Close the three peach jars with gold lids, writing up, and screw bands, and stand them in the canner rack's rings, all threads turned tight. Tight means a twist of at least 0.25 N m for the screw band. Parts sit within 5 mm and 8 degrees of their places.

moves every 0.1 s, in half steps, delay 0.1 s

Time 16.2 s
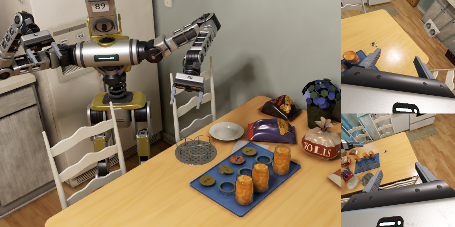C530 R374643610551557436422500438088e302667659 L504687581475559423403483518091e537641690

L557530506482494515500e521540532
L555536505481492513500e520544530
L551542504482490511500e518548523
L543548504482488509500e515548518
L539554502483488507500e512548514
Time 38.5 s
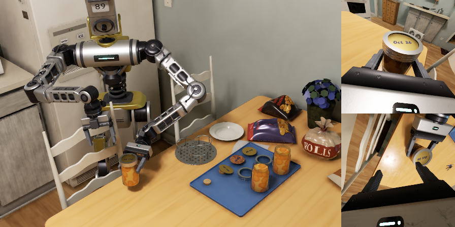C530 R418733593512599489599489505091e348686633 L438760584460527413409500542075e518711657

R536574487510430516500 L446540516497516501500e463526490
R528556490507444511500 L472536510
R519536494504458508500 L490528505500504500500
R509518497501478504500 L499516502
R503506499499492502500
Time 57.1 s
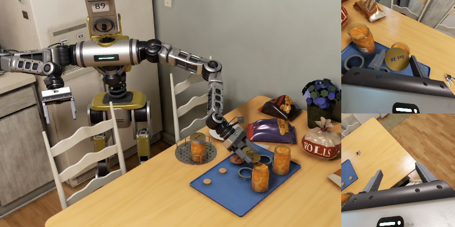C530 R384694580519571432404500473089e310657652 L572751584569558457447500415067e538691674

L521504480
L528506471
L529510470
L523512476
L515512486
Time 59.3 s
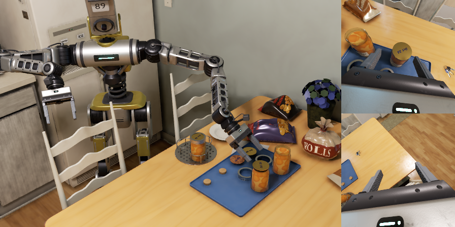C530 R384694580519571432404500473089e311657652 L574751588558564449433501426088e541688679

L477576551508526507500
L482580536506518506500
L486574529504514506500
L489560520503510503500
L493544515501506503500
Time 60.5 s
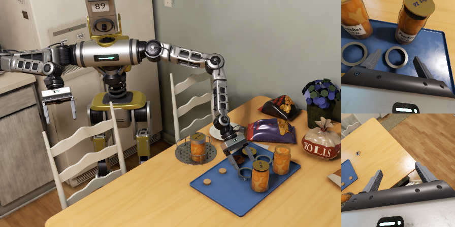C530 R384694580519571432404500473089e310657652 L568775600542570442419500441088e543689687

L504508495
L506518489
L506528487e490516478
L508532488
L505532491
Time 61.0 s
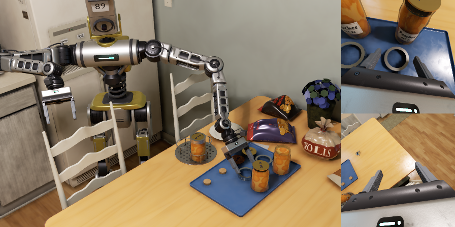C530 R384694580519571432404500473089e310657652 L569779598542570442419500441088e542691684

L503532499
L502522501
L500514500
hold
L500502500
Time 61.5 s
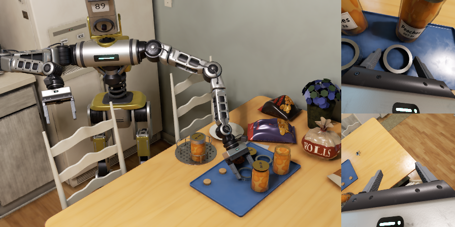C530 R384694580519571432404500473089e310657652 L569785598542570442419500441088e539696681

hold
L500500500500502500485
hold
hold
hold
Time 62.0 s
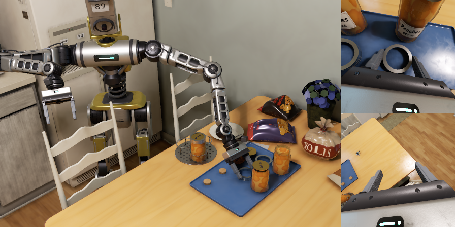C530 R384694580519571432404500473089e310657652 L569785598541570442418500442075e539696681

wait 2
L500480500
L500458500
L500434500
L500418500500498500500
L503408499
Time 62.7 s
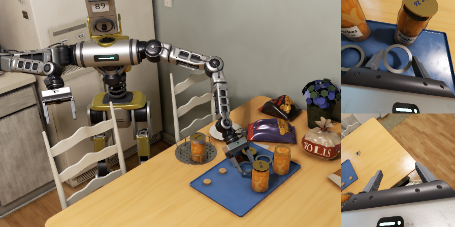C530 R384694580519571432404500473089e310657652 L570775598541570442419500442075e542691684

L501404496
L504404493502498501500
L508408484502496501500
L519426462500492500500
L528452442500488500500
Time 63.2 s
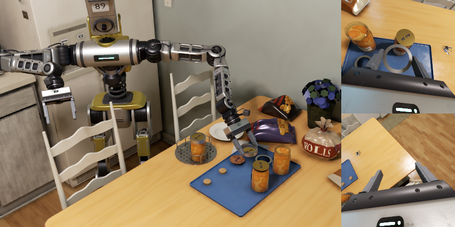C530 R384694580519571432404500473089e311657652 L571749595543571444420500440075e545680691

L529492438500486500500
L525522449500488500500
L516532470498492499500
L506530487499496497500
L503518499
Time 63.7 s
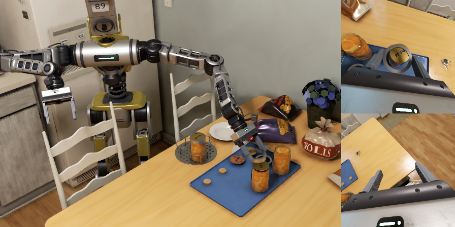C530 R384694580519571432404500473089e310657652 L577750583548571448427500432075e541686679

L500506500
hold
hold
hold
L506502487
L513502475
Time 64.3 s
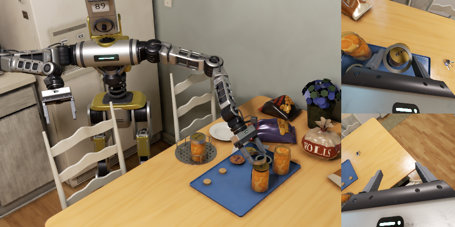C530 R384694580519571432404500473089e310657652 L577752582549570448427501432075e540687677

L512504470
L513504475
L508508484
L502512492
L501516498
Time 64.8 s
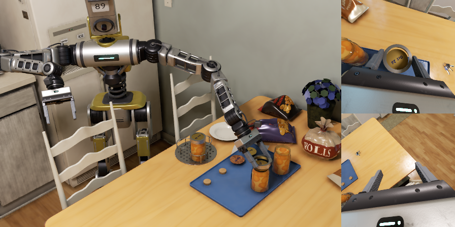C530 R384694580519571432404500473089e310657652 L580754576549570448427501432075e537690671

L502516501
L500516500
L500514500
hold
L500502500500500500497
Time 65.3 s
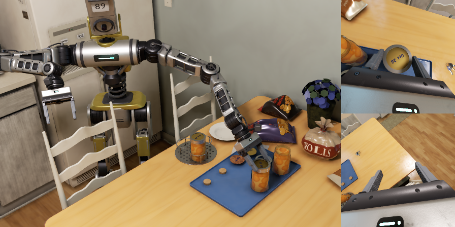C530 R384694580519571432404500473089e310657652 L580758576549570448427501432075e536692669

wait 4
L500500500500500500511
hold
hold
hold
L499490502
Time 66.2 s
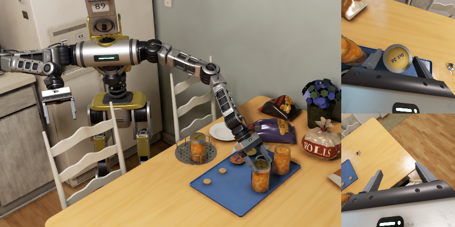C530 R384694580519571432404500473089e310657652 L580758576549570448427501432086e535692669

L497476503500498500500
L497466510496490499500
L494466517492480493503
L496470524487470487506
L494476530481466481500
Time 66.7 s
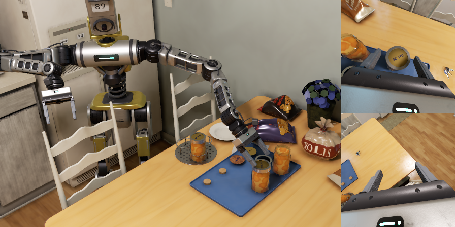C530 R384694580519571432404500473089e310657652 L579751579556567451434500425092e538690672

L493488534479478474504
L489506532476500471500
R500500500 L489522528478522472500
L486536518480540477500
L484540511483548482500
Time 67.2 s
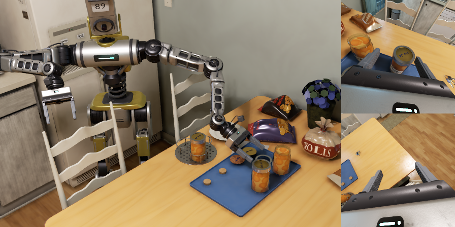C530 R384694580519571432404500473089e310657652 L577751587570541441436499424096e540691680

L482542509486548485500
L485538508489540490503
L488530504492530493500
L493518502495518496500e497506497
L496508501498508499500
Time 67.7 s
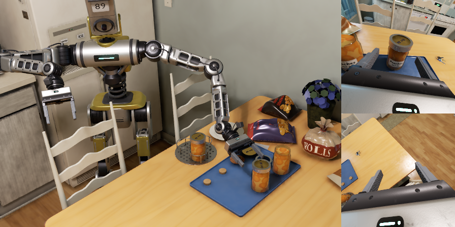C530 R384694580519571432404500473089e310657652 L573761589547527416413500451099e541694685

hold
hold
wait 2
L509508486
L516518471
L519526460
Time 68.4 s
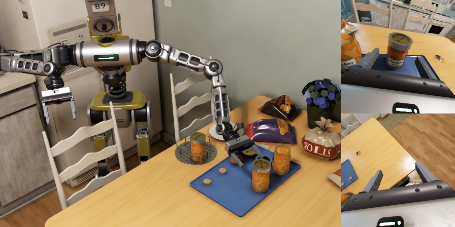C530 R384694580519571432404500473089e310657652 L573762588546526415412500453099e540695684

L523528457
L523524457
L521518463
L516510470
L511508478
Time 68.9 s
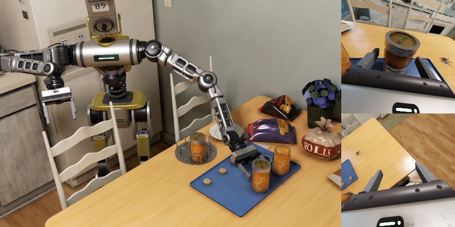C530 R384694580519571432404500473089e310657652 L579769577545526415412500453099e532706673

L506502487
hold
hold
L500502500500500500468
hold
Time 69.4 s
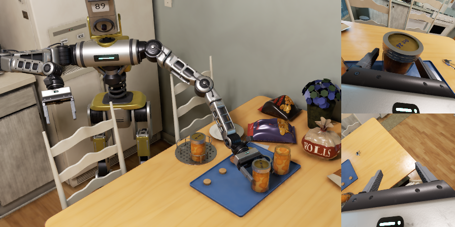C530 R384694580519571432404500473089e310657652 L581770574545526415412500453099e528709669

hold
hold
hold
hold
L497480501
L489462501500502500500
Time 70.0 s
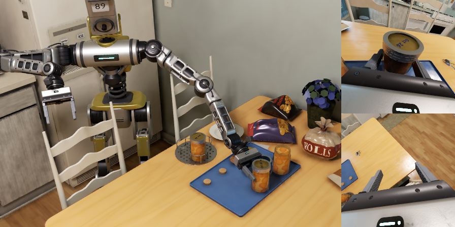C530 R384694580519571432404500473089e310657652 L581770574545527415412500453076e528709668

L466446501498506499500
L435444506498512499500
L413456507499518497500
L405466507499520497500
L399476505498520499500
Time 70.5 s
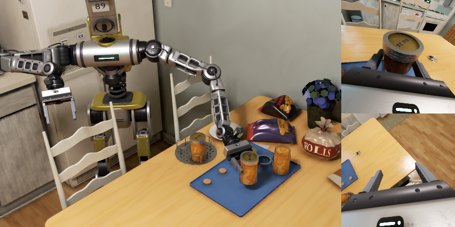C530 R384694579519571432404500473089e310657652 L565759575536528411407501462076e538698678

L399478505496520499500
L399482505496520499500
L399484505498520499500e504488499
L398488504498520499500
R499502502499498502500 L397490506497520501500
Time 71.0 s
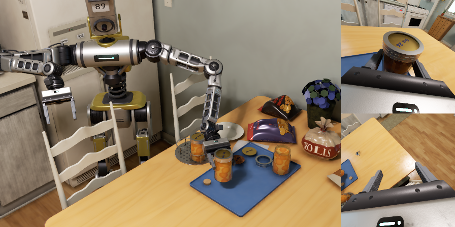C530 R384694579519571432404500473089e310657652 L538756577520527406402501480076e540694682

R510512503500486513500 L396494508499520502500
R519526506502470526500 L397494506498520499500
R527538507504452539500e525490481 L397496506498520499500
R534546507503436549500e533486477 L398496509498520499500
R539550509501426555500 L398496509500520500500
